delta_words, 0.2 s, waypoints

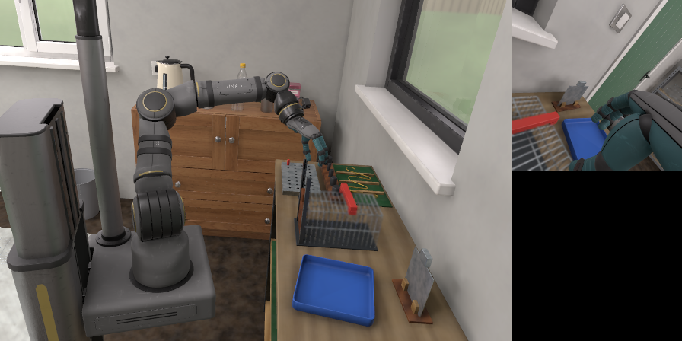R 176 394 905, 28 95 -11, 42 -22 -88, 52, tips 12 7 104, 18 72 105, 4 71 105. Base. Camera 621, 2 43 90, 100 -6 0

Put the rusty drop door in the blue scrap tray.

R left 35 up 1 away 1 tipaway 10 cw 15 tipright 10 open 1t500501500i500500500m500501500 B500500501
